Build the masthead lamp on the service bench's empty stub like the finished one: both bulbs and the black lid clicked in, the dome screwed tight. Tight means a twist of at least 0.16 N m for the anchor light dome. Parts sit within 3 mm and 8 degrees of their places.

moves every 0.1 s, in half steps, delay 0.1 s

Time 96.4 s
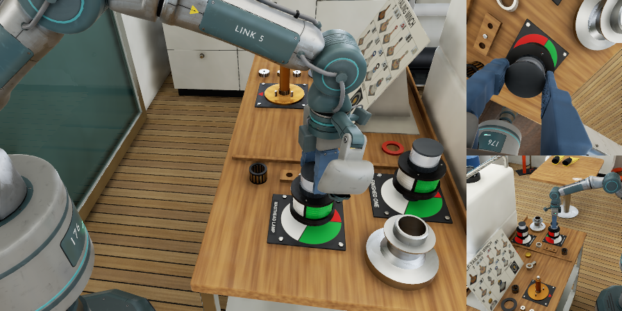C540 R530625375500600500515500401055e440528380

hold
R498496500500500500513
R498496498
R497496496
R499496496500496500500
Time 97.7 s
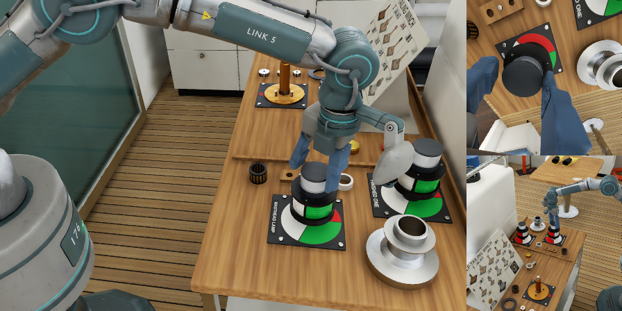C540 R535625377500600500574500433068e444533381

R504498526500404500500
R500498524500412500500
R495496519502432500500
R492496513502452500500
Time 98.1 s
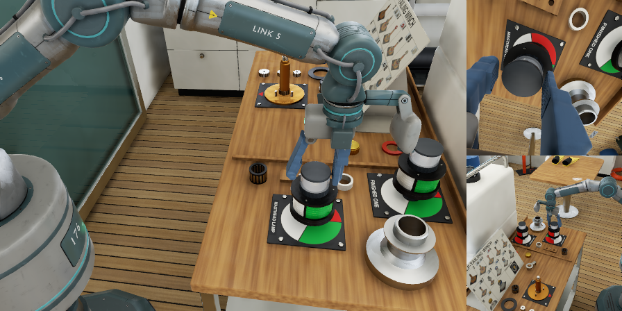C540 R537625382500600500600500500068e445534384

R493498507500474500500
R495498505500490500500
hold
hold
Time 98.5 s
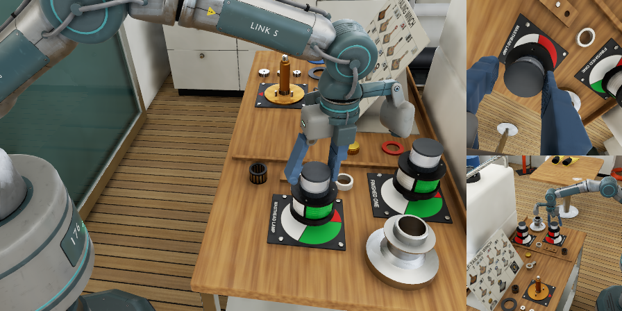C540 R536625384500600500599500516068e444534384

hold
hold
R498498500500500500476
R496500499500502498500
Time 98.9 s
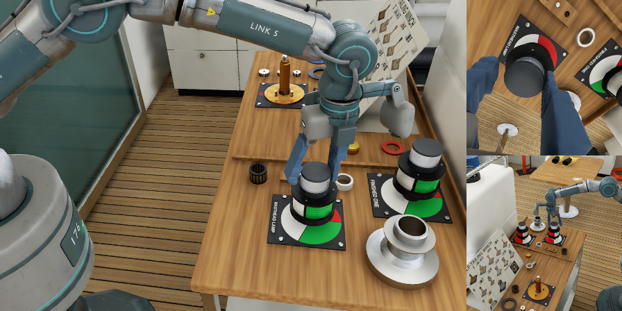C540 R536625383500600500599500516068e444534384

R497500496500516498500
R499498492500532498500
R498500490500546500500
R498500488500554498500
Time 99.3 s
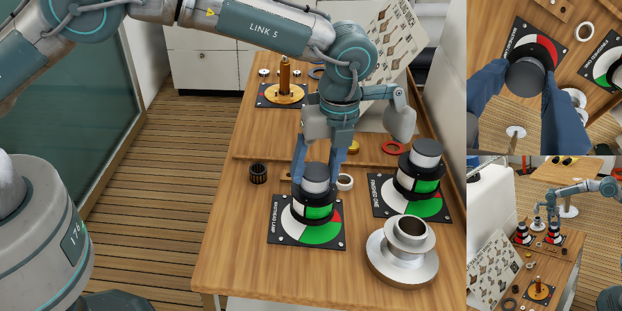C540 R536625382500600500600500502055e444534384

R496500486500560498500
R496500486500560498500
R494500487500560498500
R492500489500556498500
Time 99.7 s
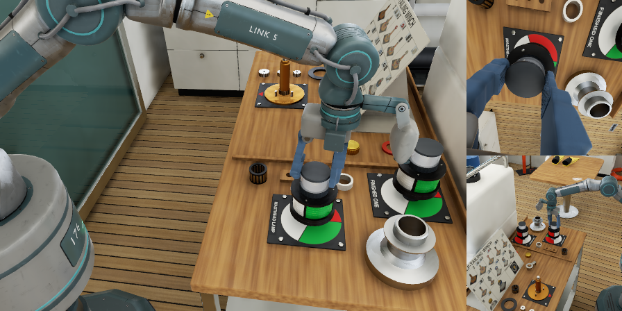C540 R535625380500600500593500463055e444533382

R493500491498544498500
R495500495498528498500
R495498497498520498500
R495498497498518498500
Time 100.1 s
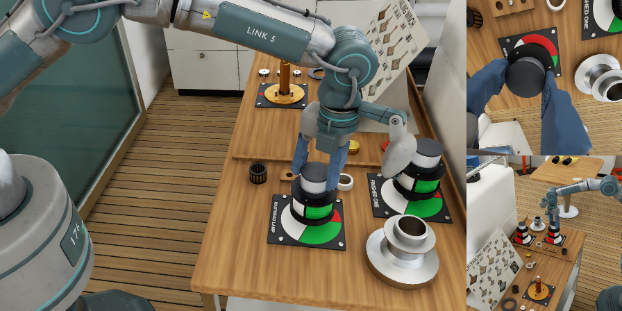C540 R535625378500600501578500438055e443532381

R495498497498518498500
R495498497498518498500
R495498497498516498500
R496498499498514498500
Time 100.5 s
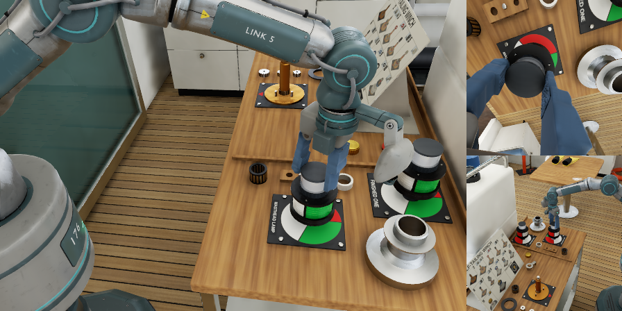C540 R534625377500600501570501429055e443532381

R496498499498514498500
R496498499498514498500
R496498499498514498500
R496498499498514498500
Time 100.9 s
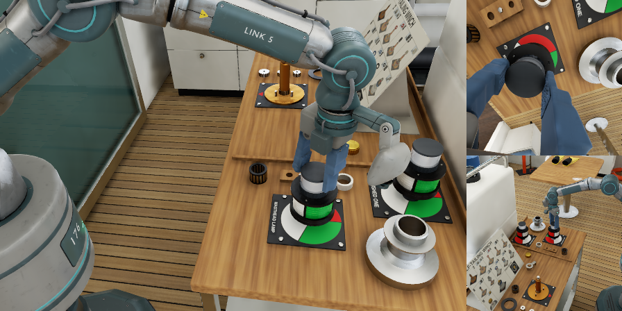C540 R534625377500600501564501423055e443532381

R495498497498518498500
R493498497498522498500
R493498497498522498500
R494498499498518500500
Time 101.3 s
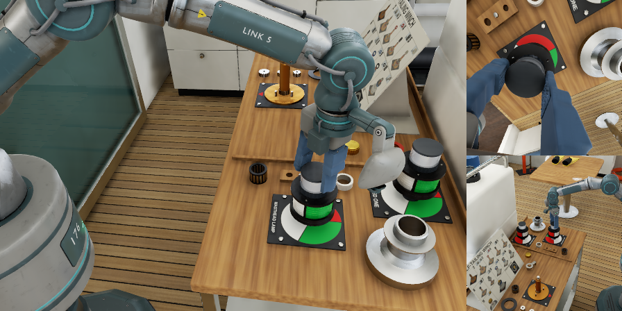C540 R533625376500600501555501416055e442531381

R496498499
R496498501498506498500
hold
hold
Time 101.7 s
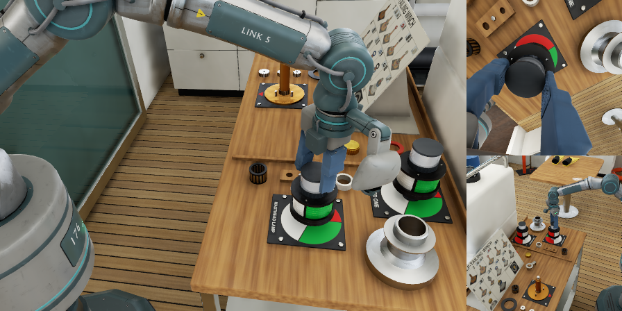C540 R533625376500600501549501413055e442531380

R500498498498500498520
R501498496
hold
R501496496
R498484500
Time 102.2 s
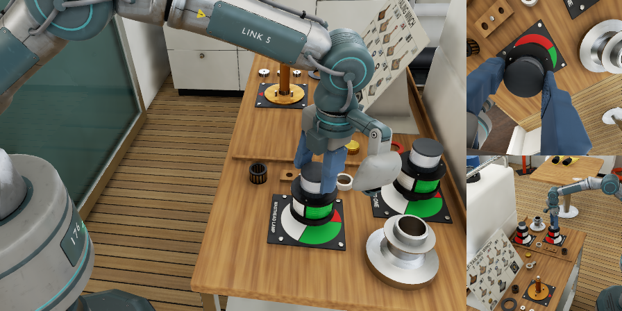C540 R533625375500600501549500413071e442531380

R496470501
R496448501
R492434503500500498500
R479428505500500490500
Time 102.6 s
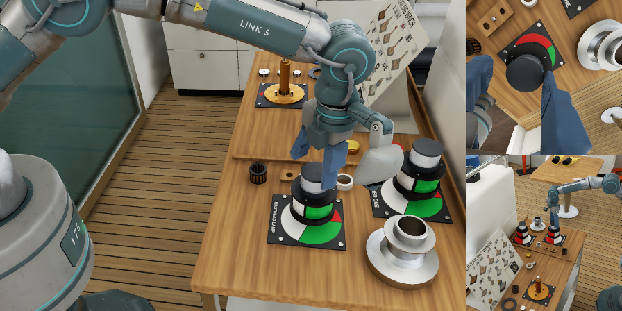C540 R533621375500600500549500413075e441529380

R455434511499500480500
R428438516499498470500
R408446523498498464500
R399456524498496464500
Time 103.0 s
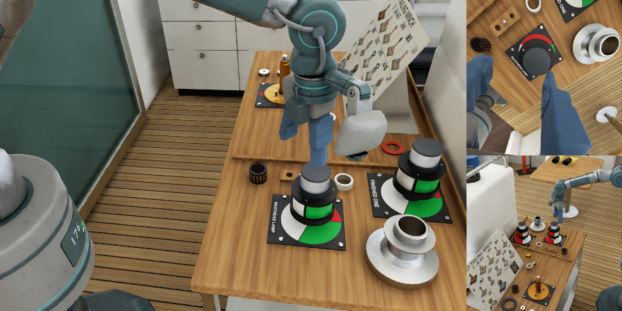C540 R523606377516599500549492413075e419507382

R397464524499496468500
R408474521500496476500
R424480516499498484500
R447488510
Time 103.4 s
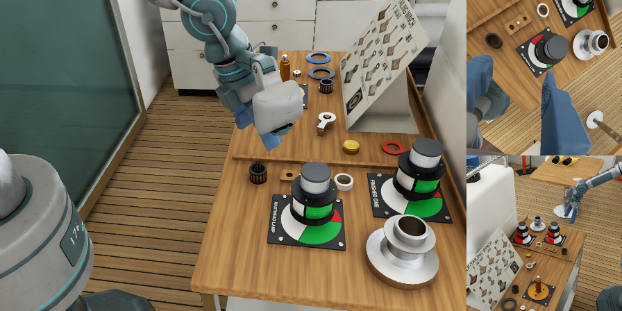C540 R506600381536593499548481414075e399496383

R467492507
R482496503
R492498501500500500500
hold
